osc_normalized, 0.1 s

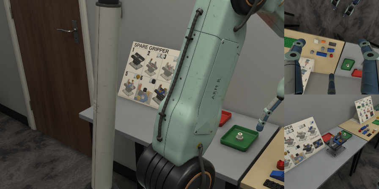R 408 31 1065, 0 0 -100, 0 100 0, 142, tips 0 -82 147, 71 41 147, -71 41 147. Base. Camera -355 -401 1562, 49 75 -44, 83 -56 -3

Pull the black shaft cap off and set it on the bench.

[0.000, 0.000, 0.000, 0.000, 0.000, 0.000, -1.00, 0.000, 0.000, 0.000, 0.000, 0.000, 0.000, 0.000, 0.000, 0.000, 0.005, 0.045, 0.000]
